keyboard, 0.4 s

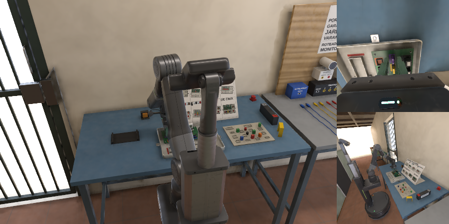R -38 910 1232, 0 100 0, -17 0 98, 24. Base. Camera 1771, -2 53 85, 100 3 0

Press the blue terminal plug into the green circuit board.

> d1 r4
